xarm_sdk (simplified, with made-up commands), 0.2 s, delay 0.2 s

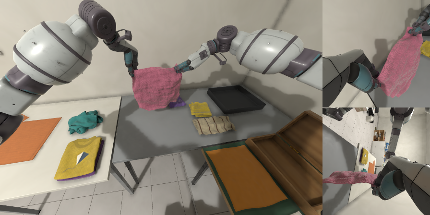R 773 -210 1171, 57 59 -57, -71 70 1, 0, tips 20 48 153, 29 61 154, 7 61 153. L 778 36 1171, 0 -1 -100, -90 43 -1, 0, tips 22 -47 153, 31 -62 155, 5 -59 153. Base. Head -10 42. Camera 213 -15 1416, 73 -13 -67, -17 -98 0
right.set_servo_cartesian([773.4, -210.3, 1170.7, 179.4, 55.3, -134.9])
right.set_gripper_position(0)
right.move_thumb(19.6, 48.0, 153.4)
right.move_index(29.4, 60.5, 154.2)
right.move_middle(7.0, 60.9, 153.0)
left.set_servo_cartesian([778.3, 36.4, 1171.1, -179.7, -0.4, -115.2])
left.set_gripper_position(0)
left.move_thumb(21.9, -47.4, 153.5)
left.move_index(30.8, -61.9, 154.8)
left.move_middle(4.8, -58.7, 153.3)
base.move(0.0, 0.0, 0.0)
head.move(-10.0, 42.1)

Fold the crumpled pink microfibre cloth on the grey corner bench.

right.set_servo_cartesian([774.4, -209.9, 1168.9, 179.7, 55.2, -134.9])
right.move_thumb(25.5, 84.1, 137.0)
right.move_index(28.4, 37.1, 143.4)
right.move_middle(7.1, 52.3, 148.6)
left.set_servo_cartesian([778.2, 36.4, 1171.8, -179.6, 0.0, -115.2])
left.move_thumb(26.1, -82.4, 137.7)
left.move_index(27.8, -37.7, 143.1)
left.move_middle(6.9, -49.0, 147.9)
base.move(-0.3, 0.1, 0.0)
head.move(-10.1, 42.1)
